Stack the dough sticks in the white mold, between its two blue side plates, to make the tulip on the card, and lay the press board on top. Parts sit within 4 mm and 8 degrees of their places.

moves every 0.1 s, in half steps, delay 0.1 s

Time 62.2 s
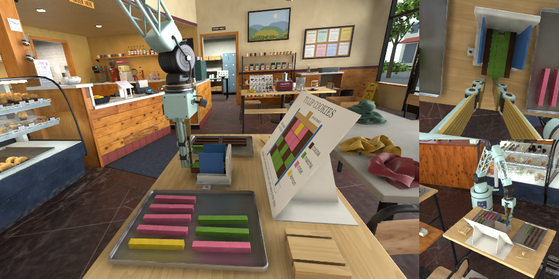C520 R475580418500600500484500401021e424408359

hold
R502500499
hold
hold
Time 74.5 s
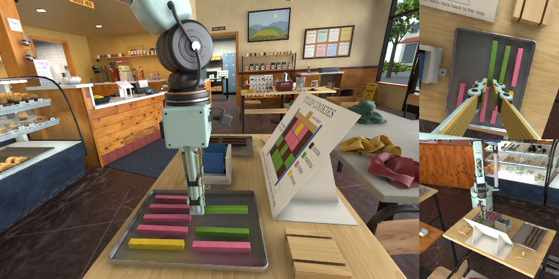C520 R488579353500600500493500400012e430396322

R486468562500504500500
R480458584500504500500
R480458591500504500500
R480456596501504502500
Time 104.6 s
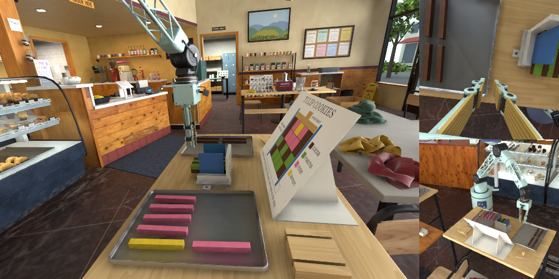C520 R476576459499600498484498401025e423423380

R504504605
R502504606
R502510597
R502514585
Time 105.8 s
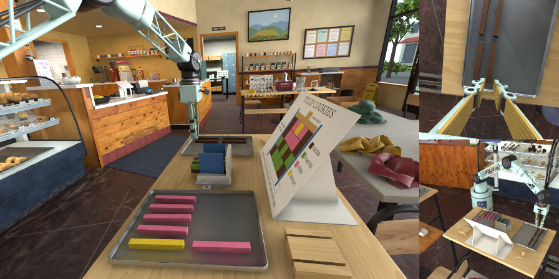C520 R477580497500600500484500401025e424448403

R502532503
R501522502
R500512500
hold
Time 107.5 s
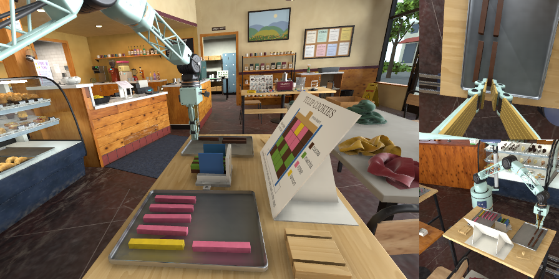C520 R477582497500600500483500401012e424449403

hold
hold
hold
R501488467
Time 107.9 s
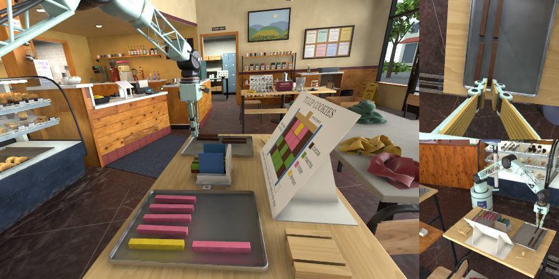C520 R477579497500600500483500401012e424448402

R501476432
R502460406
R502460398
R504460393498498501500
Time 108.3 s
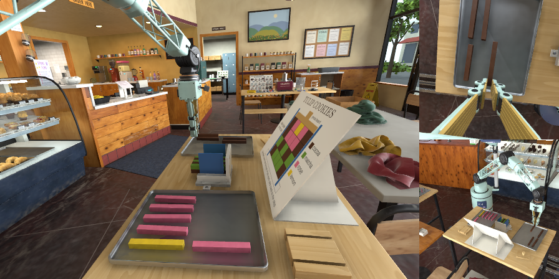C520 R477574485501600501483501401012e423436394

R502460394
R502460394
R503460396
R503460396
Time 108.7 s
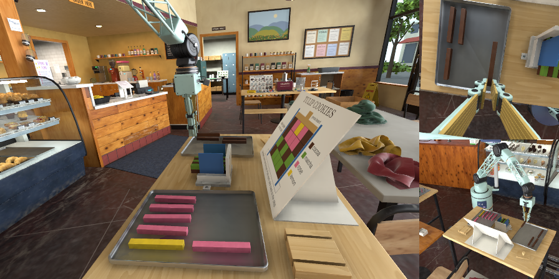C520 R478566462501600502484502401012e421419377

R503462396
R502464394
R499470393
R497482393
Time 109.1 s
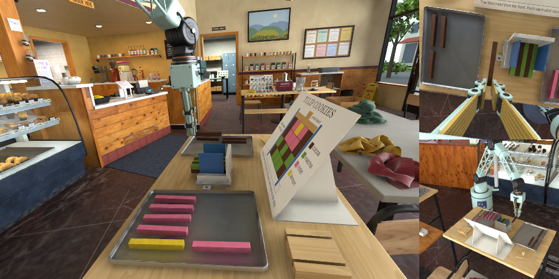C520 R479558440501600502484503401012e418407361

R497498402
R499528436
R500552472
R501560497494498501500
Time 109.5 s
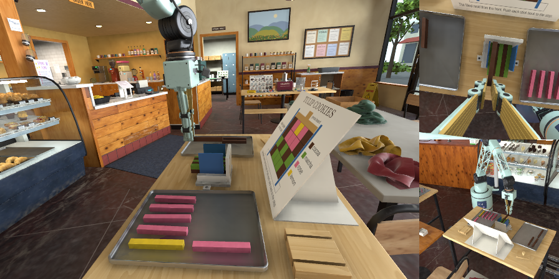C520 R478557421501600502484503401012e417400349

R501548506
R508536509
R514530508
R516522507
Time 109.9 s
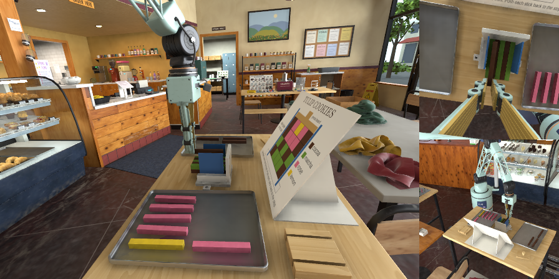C520 R479568420500600500485500401012e421405355

R515516505
R513510502
R507504500
R503502501
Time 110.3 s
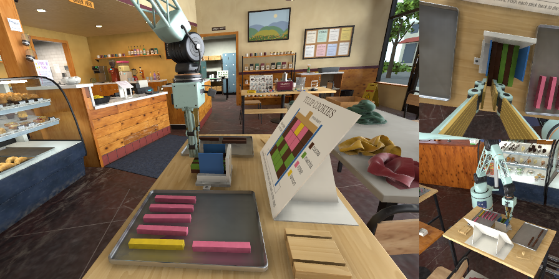C520 R482573421500600500485500401012e425408358

hold
hold
R502500499500500500509
hold
hold
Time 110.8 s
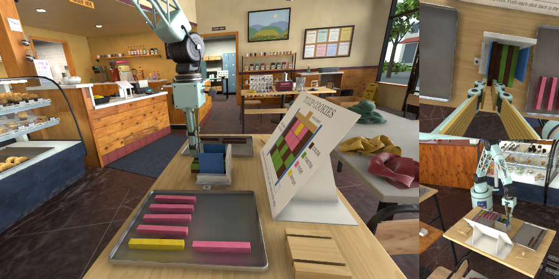C520 R482573422500600500485500401012e425408358

hold
R497500502
R478498506
R463496513500500500504
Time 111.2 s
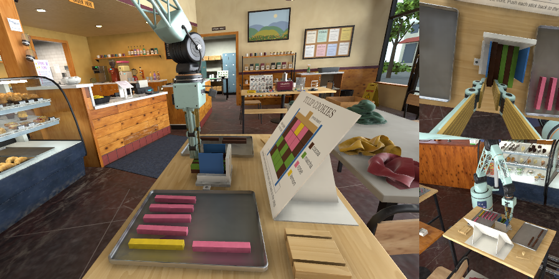C520 R483573421500600500485500401021e425408358

R473498537
R496506563
R512512586
R522512596
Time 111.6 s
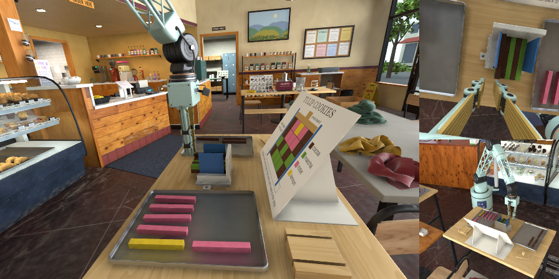C520 R478573429500600500485500401025e422409362

R535512598503502501500
R545510594
R553508589
R559508588
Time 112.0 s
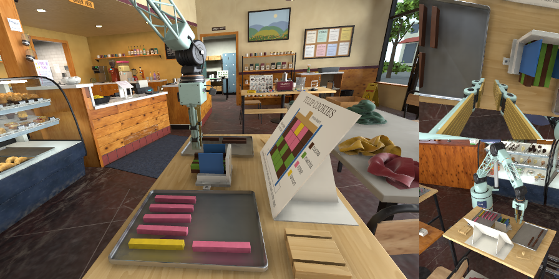C520 R484575450499600498484498401025e427421375

R562508584
R564506583
R564508583
R564510583
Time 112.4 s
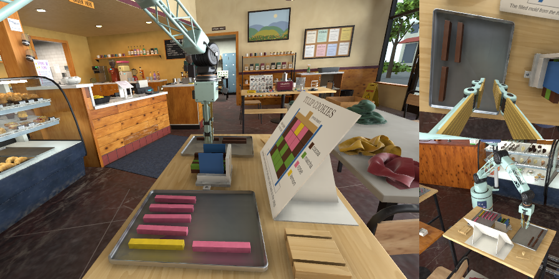C520 R497576468498600498484498401025e435437386

R556512578504502495500
R547516572
R534518557
R525516541
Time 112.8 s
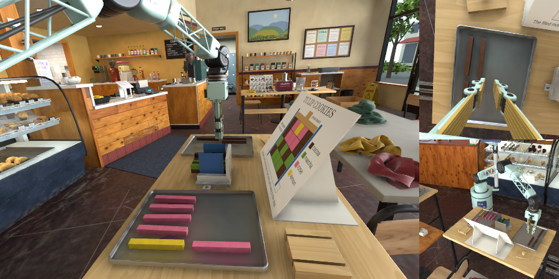C520 R508578485499600498483498402025e442456397

R513508522
hold
R500500500
hold
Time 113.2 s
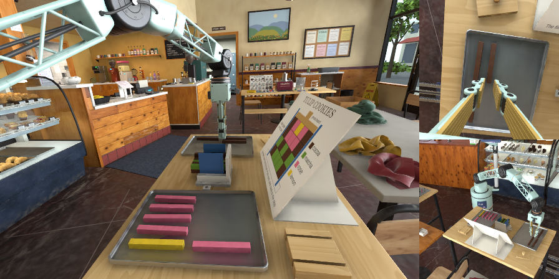C520 R511580491500600499483499401025e444464400

hold
hold
R500514500
R501528502
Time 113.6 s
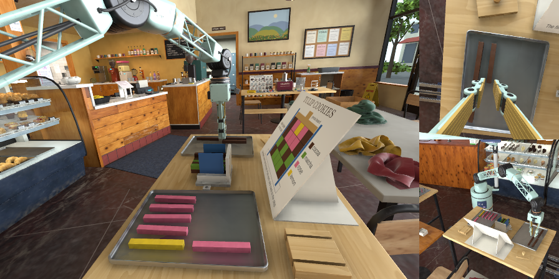C520 R511580491500600500483500401025e444462400

R501532502
R498524501
R498514501
hold
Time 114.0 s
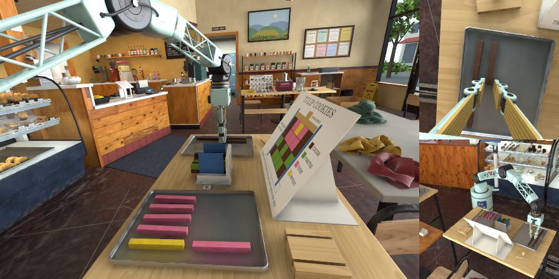C520 R511585491500600500483500401025e444465401

hold
R502500499500500500485
hold
hold
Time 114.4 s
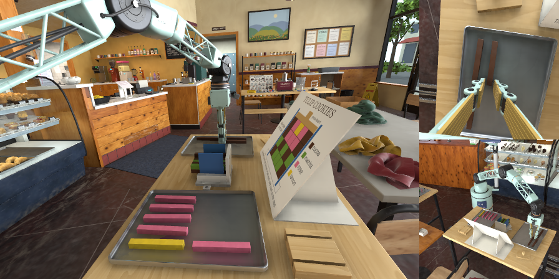C520 R511586491500600500483500401025e444465401

hold
hold
hold
R498498501
R500486500
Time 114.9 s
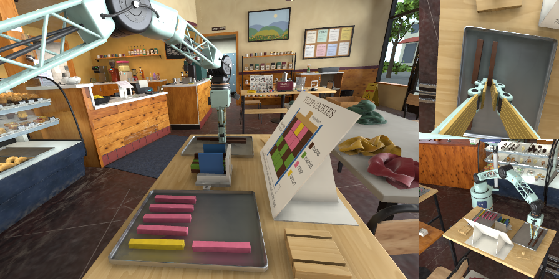C520 R511587491500600500483500401012e444465401

R500472500
R500462500
R500464500
R500476500
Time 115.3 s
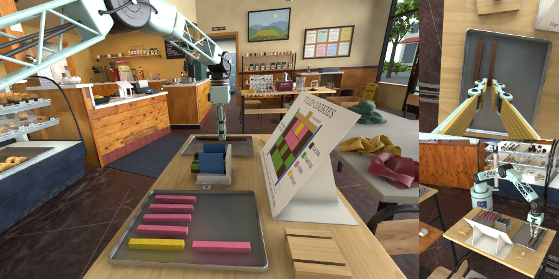C520 R511582491500600500483500401012e444463400

hold
hold
hold
R485488471
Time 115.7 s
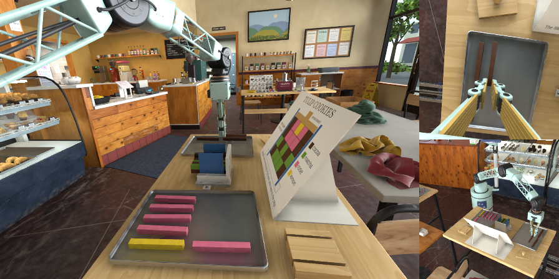C520 R511579491500600500483500401012e443462400

R471478440
R460464417
R457466412
R455464408
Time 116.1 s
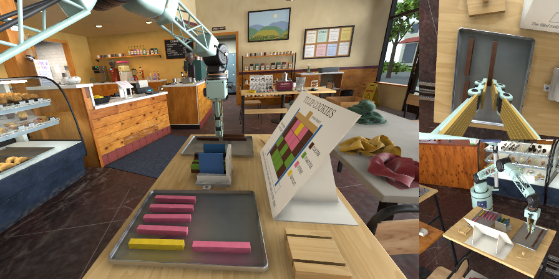C520 R506575480501600501483501401012e439447392

R456462407497498502500
R455464406
R456466407
R455466408
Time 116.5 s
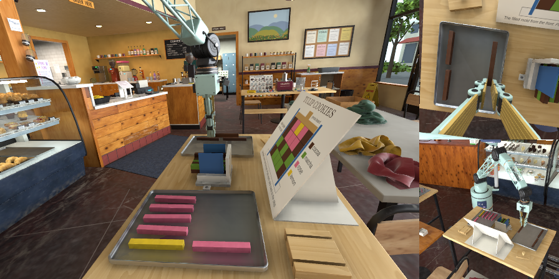C520 R497568460502600502484502401012e431426377

R455466408
R455466406
R457468405
R461476402
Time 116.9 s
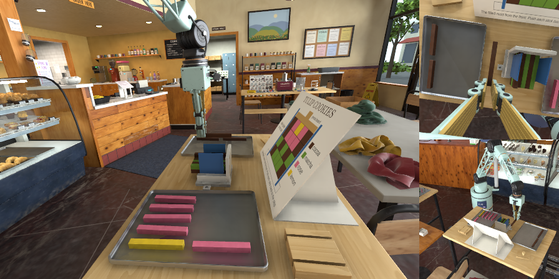C520 R488561443502600502484502401012e423410363

R462484401
R468492403
R472502407
R482526431
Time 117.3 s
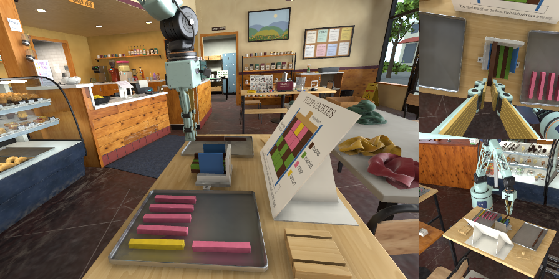C520 R480557422502600502484502401012e416399349

R490548459
R497554483
R500546493
R507536496
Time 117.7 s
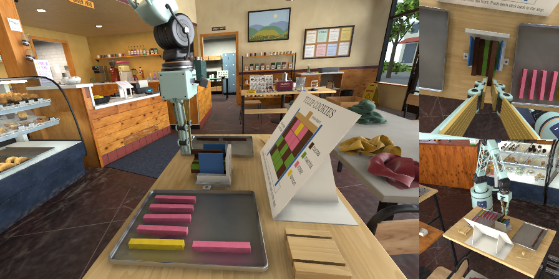C520 R477565409500600501484501401012e418398346

R511528491
R512520488
R511516491
R510510494
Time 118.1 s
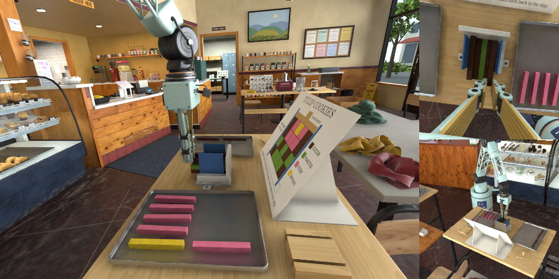C520 R478571407500600500484500401012e422402349

R507506496
R503502498
hold
hold
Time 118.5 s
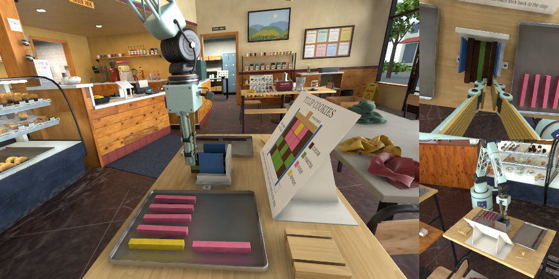C520 R480573406500600500484500401012e423402349

R502502499500498500509
R498500501
R479498503
R459496501500500500504
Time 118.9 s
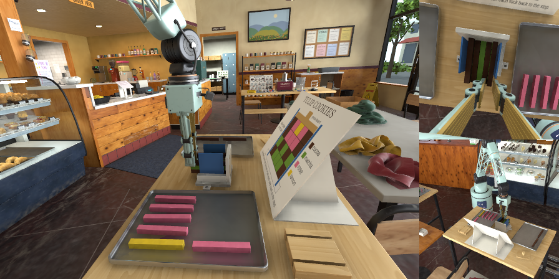C520 R480573406500600500485500401021e423402349

R451502476
R451510445
R447516422501498502500
R444518414
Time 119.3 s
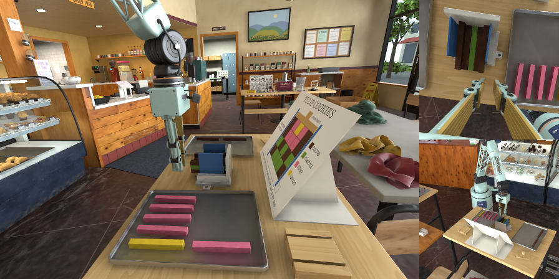C520 R470574401501600500485500401026e418399346

R443520415498498501500
R449520426
R461518442
R473516458
